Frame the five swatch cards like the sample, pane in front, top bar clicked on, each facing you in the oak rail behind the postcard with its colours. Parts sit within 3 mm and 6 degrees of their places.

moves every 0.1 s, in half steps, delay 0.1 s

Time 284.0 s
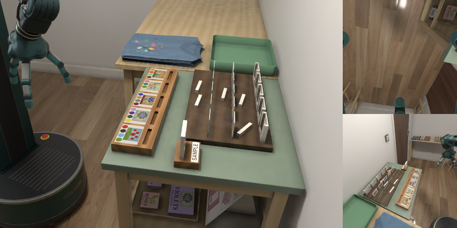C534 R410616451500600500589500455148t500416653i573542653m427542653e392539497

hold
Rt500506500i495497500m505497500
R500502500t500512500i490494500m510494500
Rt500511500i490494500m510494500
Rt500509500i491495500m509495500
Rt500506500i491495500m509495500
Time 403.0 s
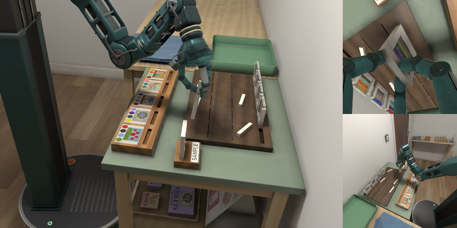C534 R518624466514599502467503594028t500471653i506504648m474515654e463615505

R430520515502500504500
R430520515503500505500
R432518513
R434518513503500503500
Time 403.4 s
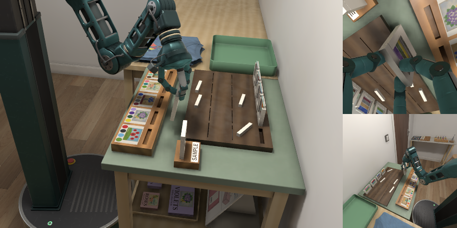C534 R503628469512599504467501594028t500471653i506504648m474515654e453621508

R440516513502500504500
R461510509
R483504504
R497502500502500501500
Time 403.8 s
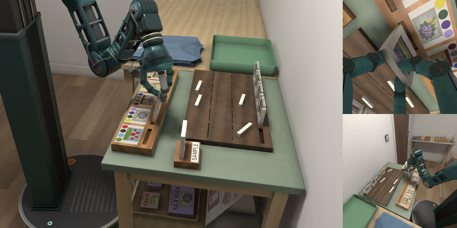C534 R493631471510599504467499594028t500471653i506504648m474515654e447624510

hold
hold
hold
R498502499
R498506499502500501500
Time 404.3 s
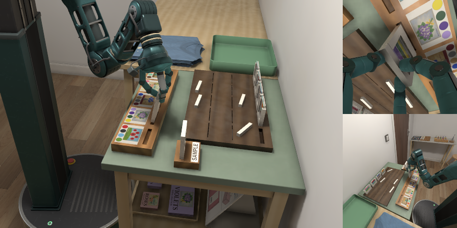C534 R493631471510599505467499594028t500471653i506504648m474515654e447624510

R500508497
R501506496
R503506497
R501506498
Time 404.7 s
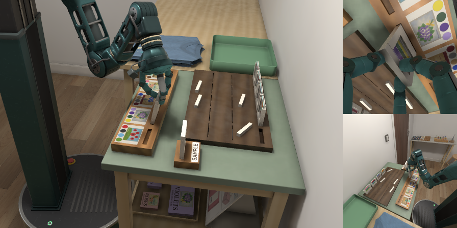C534 R493633470509599506467498594028t500471653i506504648m474515654e447624510

R501506498
R498506499t500500499m500500498
R496506502497500497500
R496504505494500498500m502499497
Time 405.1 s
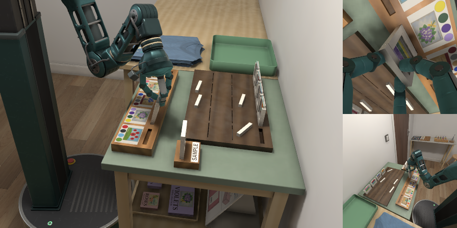C534 R493634470509599506467498594029t500469653i506503647m473516653e445625511

R498502506494500498500t500503499m504498497
Rt500505499m506496497
Rt500507499m508496499
hold
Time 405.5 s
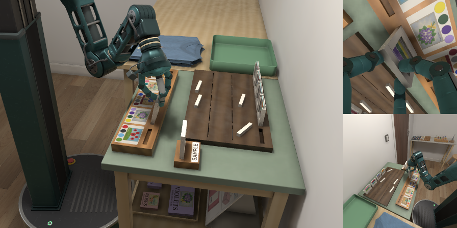C534 R492635471511599502467501594029t500470653i506503647m473516652e444626513

hold
hold
hold
R492502504497500495500
R485504506493500486500
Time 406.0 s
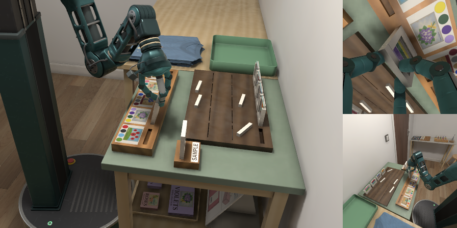C534 R492635471511599502467502594029t500470653i506503647m473515653e443626513

R480506509488500483500
R481504507490500484500
R488502505493500489500
hold
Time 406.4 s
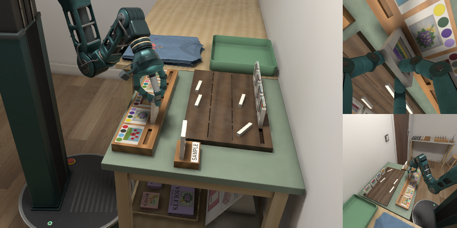C534 R489636472522597496467512594029t500470653i506503647m473515653e434629520

hold
hold
hold
Rt500490500i511507501m494503500
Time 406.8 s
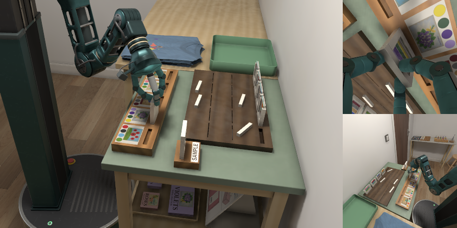C534 R489636472523597495467513594029t500470653i506503647m473515653e433629520

Rt500485499i510506499m491505500
Rt500482499i510506499m489507500
Rt500496500i514508502m495503500
Rt500506501i508505505m502499500
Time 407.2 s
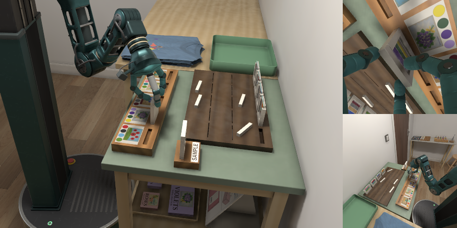C534 R489636472523597495467513594053t500454652i516509646m465520653e434629520

Rt500510500i504502505m505497500
Rt500507500i499499504m505497500
hold
Rt500502500
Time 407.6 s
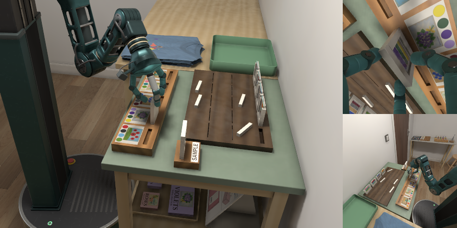C534 R489636472523597495467513594049t500464653i522513652m469518653e434629520

hold
hold
R503480500t500503500i501501500m503498500
R513460497t500505500m505497500
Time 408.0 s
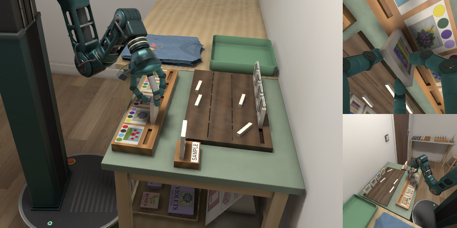C534 R489635472523597495467512594046t500465653i521512653m470517653e435629519

R545460490500506500500t500505500
R577474486500510500500t500506500m505497500
R599484484500514500500t500501500i499500500m501499500
R608492483500516497500t500514494i483490491m518490492
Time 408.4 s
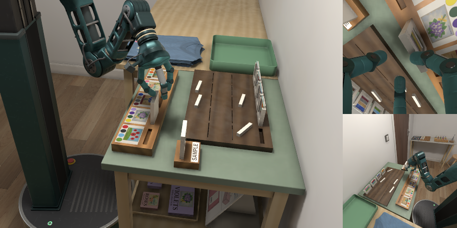C534 R500628470523597494472513595038t500472653i522513653m475514653e449624513

R609496482500516497500t500503500i500500499m502499500
R606496482500514497500t500507498i493496497m509495497
R609498482498516496500t500495503i509505504m494504503
R609502482498516496500
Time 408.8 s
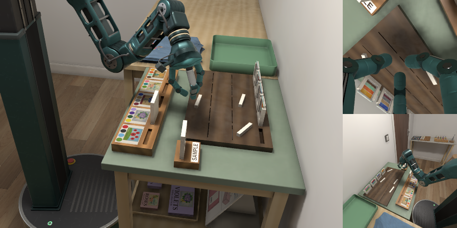C534 R523627466523597492483513598022t500479651i515509649m484509650e464616509

R609504482498516496500
R609506482498516496500
R606506482500514497500
R601506482500514497500
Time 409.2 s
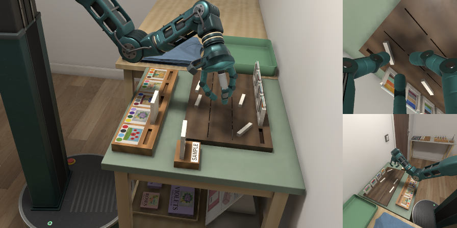C534 R546628462523597488495513599034t500475653i522512652m478512652e479604507

R584504484498512496500
R561504489498510496500
R532502496
R510500498
